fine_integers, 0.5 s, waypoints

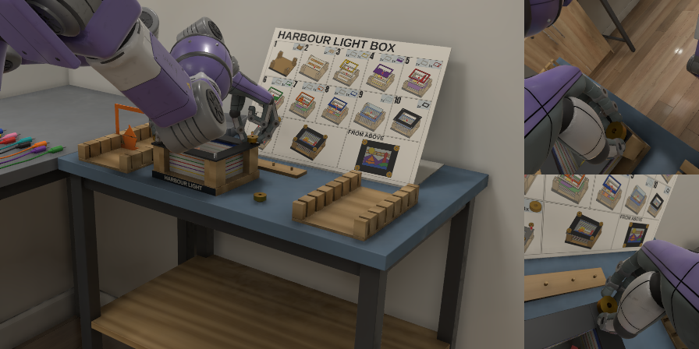R 596 -74 90, 0 -1 -100, 72 -70 0, 18, tips 15 30 124, 24 64 125, 6 62 124, -10 42 57. L 482 74 92, 0 0 -100, 38 92 0, 17, tips 14 -31 124, 24 -64 125, 6 -62 125, -10 -42 56. Base. Camera -519 -898 503, 77 55 -34, 59 -81 2
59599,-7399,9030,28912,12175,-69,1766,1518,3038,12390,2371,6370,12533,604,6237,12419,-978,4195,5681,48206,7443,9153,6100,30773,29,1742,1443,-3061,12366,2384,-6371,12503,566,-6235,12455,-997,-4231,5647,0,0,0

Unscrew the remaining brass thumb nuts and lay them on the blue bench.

59475,-7416,9150,17993,25699,-74,190,1580,4160,12087,2267,5738,12354,604,5929,12315,-978,4295,5581,48062,7407,9153,-11067,29325,-65,232,1668,-4084,12154,2285,-5863,12402,565,-5863,12364,-997,-4349,5541,0,1,1
